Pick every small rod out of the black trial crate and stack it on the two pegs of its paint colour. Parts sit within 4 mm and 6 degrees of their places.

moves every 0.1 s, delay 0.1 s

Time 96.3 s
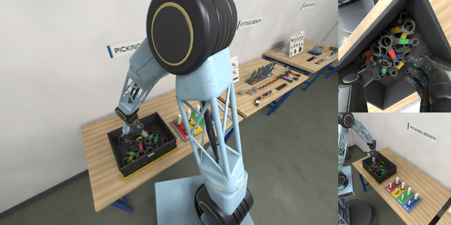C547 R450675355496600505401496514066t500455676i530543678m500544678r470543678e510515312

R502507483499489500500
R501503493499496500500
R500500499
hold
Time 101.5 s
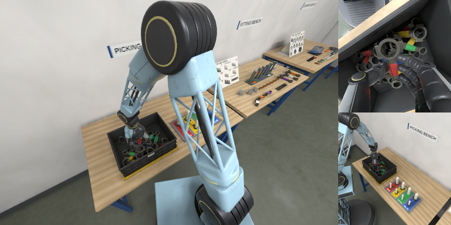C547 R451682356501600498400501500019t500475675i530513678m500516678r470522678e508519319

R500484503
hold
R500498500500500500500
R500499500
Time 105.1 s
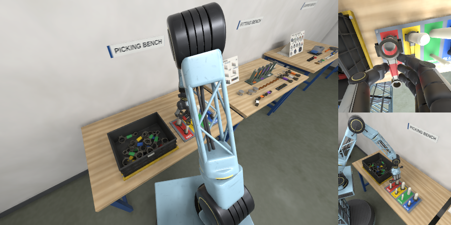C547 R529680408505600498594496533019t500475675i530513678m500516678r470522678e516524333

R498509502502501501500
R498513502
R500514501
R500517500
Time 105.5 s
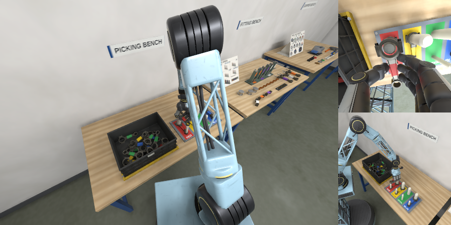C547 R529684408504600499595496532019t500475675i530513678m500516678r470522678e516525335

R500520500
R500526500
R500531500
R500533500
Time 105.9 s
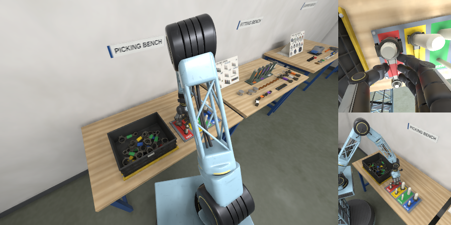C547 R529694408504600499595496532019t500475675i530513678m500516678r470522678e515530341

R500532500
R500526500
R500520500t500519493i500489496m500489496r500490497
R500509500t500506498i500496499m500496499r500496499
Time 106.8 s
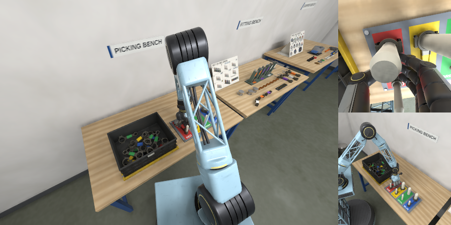C547 R529708408504600499595496532023t500472676i530515678m500518678r470524678e514539352

Rt500496500i500504500m500504500r500504500
Rr500503500
Rt500499500i500504500m500504500r500501500
Ri500507500m500505500
Rt500501500i500508500
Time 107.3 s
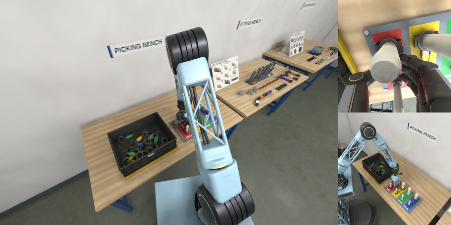C547 R529708408504600499595496532031t500469676i530519678m500523678r470527678e514539352

Rt500502500
hold
hold
R500487500
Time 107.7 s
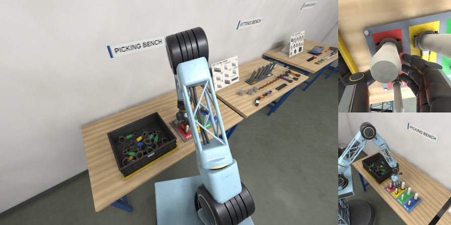C547 R529708408504600499595496532033t500470676i530526678m500526678r470527678e514539352

R500473500
R500457499
R500447499
R500441500
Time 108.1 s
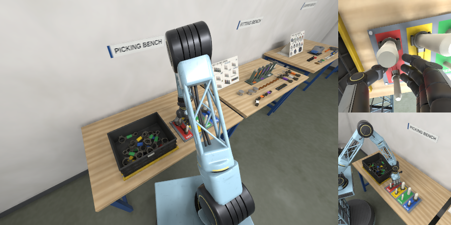C547 R529699408504600500595496532033t500471676i530527678m500527678r470527678e515533345

R497441499500499499500t500498500i500502500m500502500r500502500
R483450493499490498500t500495500i500506500m500506500r500505500
R465462485499480497500t500491500i500509500m500509500r500509500
R449479478499471496500t500489500i500510499m500511499r500510500
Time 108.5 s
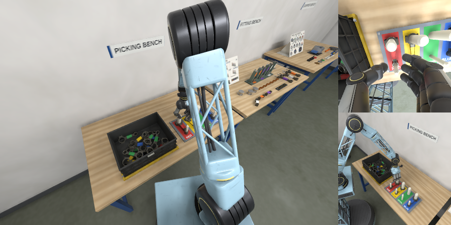C547 R526676407505600500593496537036t500469676i530529679m500529678r470529678e516521329

R440492474499466496500t500488500i500511499m500511499r500511500
R437500473500464496500i500508500m500508500r500508500
R437501473501464496500
R437500471501464496500
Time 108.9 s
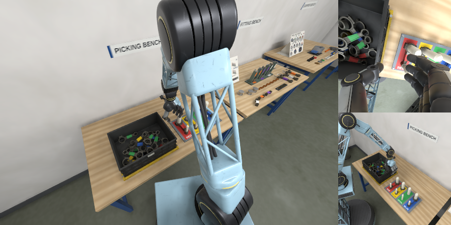C547 R504670397509599503567491574061t500457676i530541678m500541678r470541678e512517317

R437500471502464496500
R437500472502464497500
R437500472503464498500
R438500473503464498500
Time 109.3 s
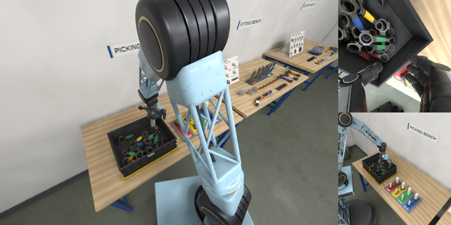C547 R478670386511599512521486597064t500455676i530543678m500543678r470543678e505516309

R439501472503465498500
R442504473503469499500
R447508476503474500500
R456512480502482500500
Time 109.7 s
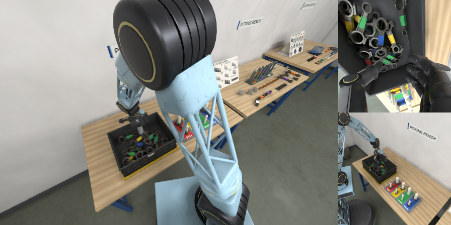C547 R453671375507598521472482594064t500455676i530543678m500543678r470543678e499516303

R467513485501490500500
R481510492500495501500
R493503498
hold
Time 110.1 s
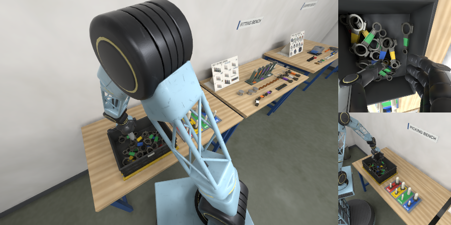C547 R439676368503597524455480587064t500455676i530543678m500543678r470543678e492519302

hold
hold
R509500503500494502500
R518499506499489505500
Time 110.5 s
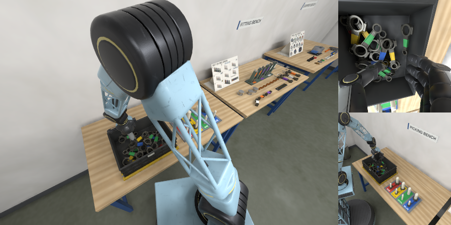C547 R438676368502597523455480587064t500455676i530543678m500543678r470543678e492519302

R522499508498487506500e527492513
R519499508497488505500e525494512
R515500506498489504500e523495513
R515499506498490504500e525496515
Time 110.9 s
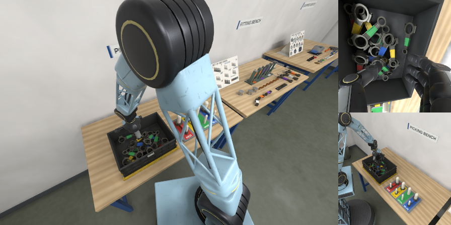C547 R445676371492597521442478579064t500455676i530543678m500543678r470543678e501517306

R517499507498490505500e526496516
R516500507497489505500e526498517
R515500506497489504500
R515499506497490504500
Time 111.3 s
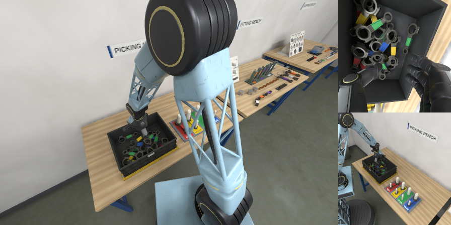C547 R451675373483597517432476570064t500455676i530543678m500543678r470543678e511515312

R515499506497490504500
R515500507497490504500e525501517
R515500506497490503500
R514500506497490503500
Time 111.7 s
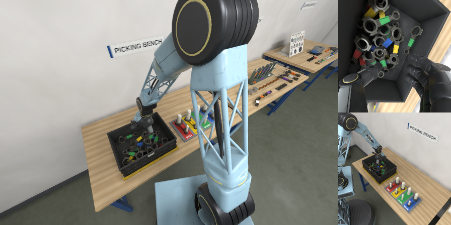C547 R457675376476597510424475560064t500455676i530543678m500543678r470543678e522515319

R515499507497490504500e524503516
R518500508496488504500e524504517
R518500508496487504500e525506518
R512500506497491503500
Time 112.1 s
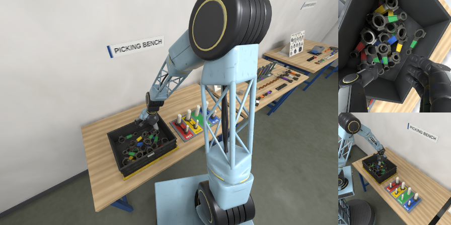C547 R463675378471596502417474549064t500455676i530543678m500543678r470543678e531516326

R506500502
hold
hold
hold
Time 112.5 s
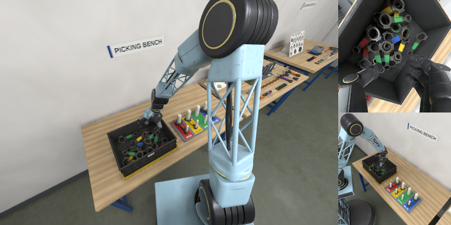C547 R466675380468595497414472543064t500455676i530543678m500543678r470543678e536517329

R499508496t500498500i500502500m500502500r500502500
R497517491500500499500t500496500i500504500m500504500r500504500
R495528485500499498500
R493535481501499498500m500502500r500502500
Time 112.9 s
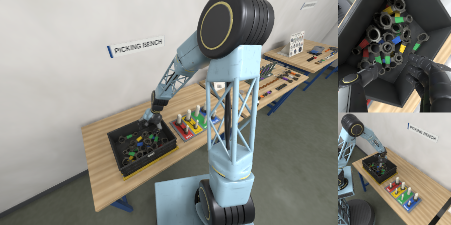C547 R466678378469595497414473543067t500454676i530544678m500544678r470544678e535519331

R493540478501499498500
R494540479501499497500
R494535484
R494529489
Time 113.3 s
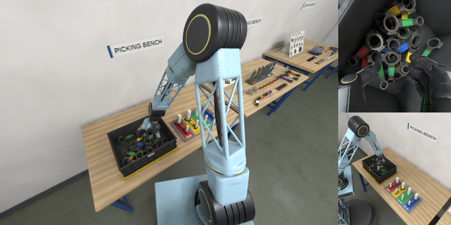C547 R463694370472596497412476541071t500452676i530546678m500546678r470546678e527525339

R496522494
R497516497
R498509499
hold
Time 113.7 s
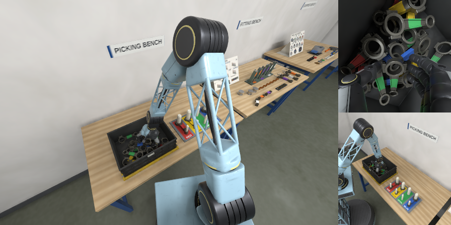C547 R461703367473596498412476541071t500452676i530546678m500546678r470546678e522531345

R500504500
R500503500499500499500
R500503500
Rr500500502
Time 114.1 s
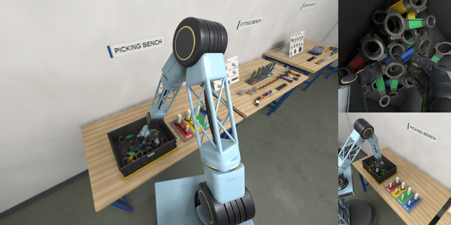C547 R461704367472596500412474541071t500452676i530546678m500546678r470547677e522531346

Rt500502500i500498500m500498500r500500501
Rt500505500i500495500m500495500
hold
Rt500505501i500495500m500495500
Rt500505500i500495500m500495500
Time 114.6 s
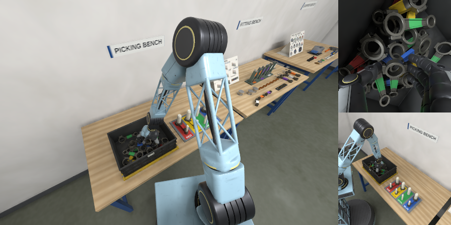C547 R461704367472596500412474541065t500455676i530543678m500542678r470547677e522531346

Rt500500501i500495500m500499500
Rt500499500i500495500
Ri500494500
Ri500494500
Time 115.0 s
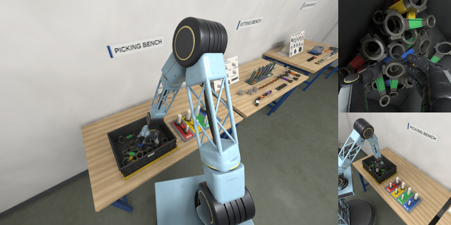C547 R461704367472596500412474541063t500456676i530537678m500542678r470547677e522531346

Ri500494500
Ri500494500
hold
Ri500493500
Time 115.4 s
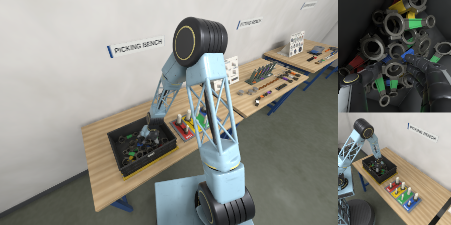C547 R461704367472596499412474541063t500455676i530534679m500541678r470546677e522531346

Ri500493499
hold
Ri500493499
hold
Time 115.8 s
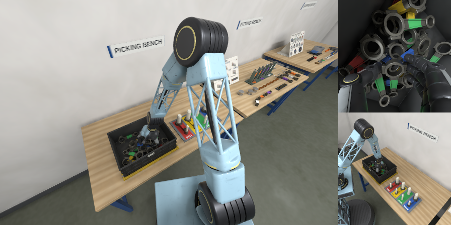C547 R461704367472596499412474541063t500455676i530533679m500541678r470546677e522531346

Ri500493499
hold
hold
Ri500493499
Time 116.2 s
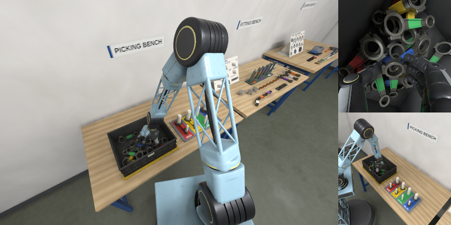C547 R461704367471596499412474541063t500455676i530532679m500541678r470546677e522531346

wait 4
Rt500505499i500495498m500497499r500498500
Rt500506499
hold
Rm500497500r500497501
